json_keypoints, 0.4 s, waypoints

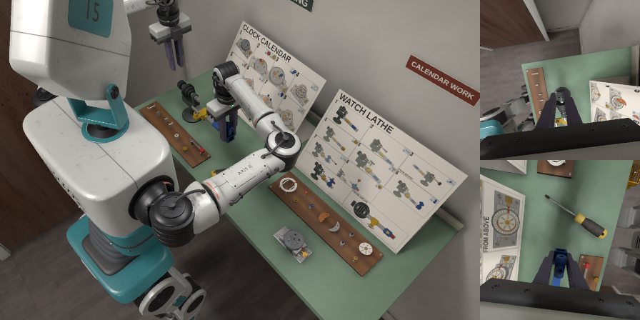R 451 12 78, 0 0 -100, -99 11 0, 30. L 480 297 198, 0 0 -100, 99 -11 0, 20. Base. Camera -119 -585 1003, 44 42 -79, 70 -72 1
{"right": {"points": [450.8, 11.9, 198.2, 476.0, 9.0, 78.2, 426.0, 14.3, 78.1]}, "left": {"points": [479.8, 297.3, 318.1, 499.5, 295.1, 198.1, 460.0, 299.3, 198.1]}, "base": [0.0, 0.0, 0.000]}

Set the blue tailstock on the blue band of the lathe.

{"right": {"points": [450.8, 20.3, 198.2, 461.1, 19.0, 78.2, 441.2, 21.1, 78.2]}, "left": {"points": [479.3, 297.2, 318.8, 499.2, 295.0, 198.8, 459.6, 299.2, 198.8]}, "base": [-0.2, 0.1, 0.000]}
